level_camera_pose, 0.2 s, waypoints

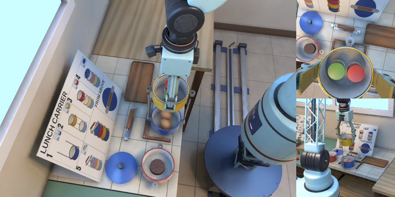R 84 727 462, 0 100 0, 11 0 99, 123. Camera 1836, 1 86 51, 100 -1 0
R521682365500600500511500599123

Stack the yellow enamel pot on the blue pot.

R521687365500600500511500599112
